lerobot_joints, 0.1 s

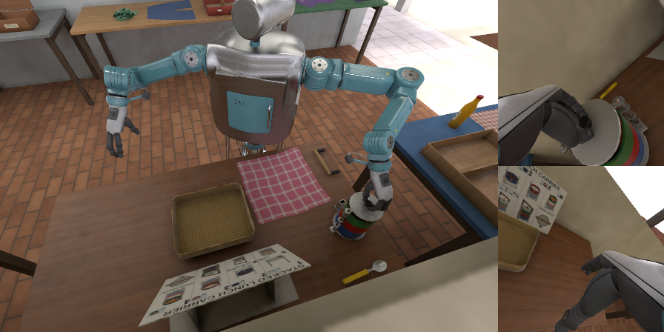R joints 28 68 1 125 64 -90 32, 440 -380 1076, 0 0 -100, 100 0 0, 96, tips 15 -12 123, 21 106 124, 4 106 125. L joints 73 95 -78 119 50 -61 69, 424 500 984, 2 2 -100, -85 -52 -3, 15, tips 15 -28 124, 21 -62 125, 4 -56 125. Torso joints 325. Base. Camera 887 177 1664, -60 -14 -79, -24 97 1
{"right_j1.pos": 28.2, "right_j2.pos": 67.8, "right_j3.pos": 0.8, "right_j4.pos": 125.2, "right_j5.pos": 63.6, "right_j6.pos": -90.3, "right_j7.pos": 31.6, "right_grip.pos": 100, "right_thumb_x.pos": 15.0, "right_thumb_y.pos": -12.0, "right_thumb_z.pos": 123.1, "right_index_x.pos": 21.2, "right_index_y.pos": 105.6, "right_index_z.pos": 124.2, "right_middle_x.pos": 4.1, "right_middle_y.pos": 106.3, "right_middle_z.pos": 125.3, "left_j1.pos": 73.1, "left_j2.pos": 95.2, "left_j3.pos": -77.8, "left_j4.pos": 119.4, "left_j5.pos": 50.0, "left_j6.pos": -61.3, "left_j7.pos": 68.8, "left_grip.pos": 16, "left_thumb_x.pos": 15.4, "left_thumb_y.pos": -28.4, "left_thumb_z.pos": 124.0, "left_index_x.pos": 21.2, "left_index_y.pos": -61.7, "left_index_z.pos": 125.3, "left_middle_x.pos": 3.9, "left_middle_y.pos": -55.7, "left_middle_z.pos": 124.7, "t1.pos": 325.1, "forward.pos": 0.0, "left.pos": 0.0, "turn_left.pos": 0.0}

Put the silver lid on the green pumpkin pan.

{"right_j1.pos": 28.1, "right_j2.pos": 67.8, "right_j3.pos": 0.8, "right_j4.pos": 125.2, "right_j5.pos": 63.6, "right_j6.pos": -90.3, "right_j7.pos": 31.6, "right_grip.pos": 100, "right_thumb_x.pos": 15.0, "right_thumb_y.pos": -12.0, "right_thumb_z.pos": 123.1, "right_index_x.pos": 21.2, "right_index_y.pos": 105.6, "right_index_z.pos": 124.3, "right_middle_x.pos": 4.0, "right_middle_y.pos": 106.3, "right_middle_z.pos": 125.3, "left_j1.pos": 72.2, "left_j2.pos": 94.6, "left_j3.pos": -78.4, "left_j4.pos": 118.8, "left_j5.pos": 49.2, "left_j6.pos": -60.7, "left_j7.pos": 69.4, "left_grip.pos": 1, "left_thumb_x.pos": 16.5, "left_thumb_y.pos": -38.2, "left_thumb_z.pos": 121.4, "left_index_x.pos": 20.4, "left_index_y.pos": -53.1, "left_index_z.pos": 122.3, "left_middle_x.pos": 4.1, "left_middle_y.pos": -55.4, "left_middle_z.pos": 124.3, "t1.pos": 325.1, "forward.pos": 0.0, "left.pos": -0.1, "turn_left.pos": 0.0}
